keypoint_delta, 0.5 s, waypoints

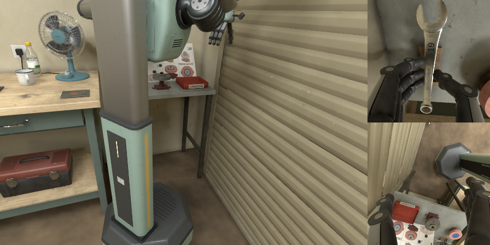R 202 110 1104, -1 100 -1, -69 -1 -73, 126, tips 0 -75 145, 23 74 147, 0 74 147, -23 74 147. L -452 433 1583, -3 100 4, 30 5 -95, 13, tips 0 16 144, 23 -15 146, 0 -14 146, -23 -14 146. Base. Camera 1326, 3 46 89, 100 -6 0

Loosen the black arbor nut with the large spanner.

R500500499500500500500500500r500500500 L557457443488498508514500486t500481491i500511496m500511496r500511495 B500500500
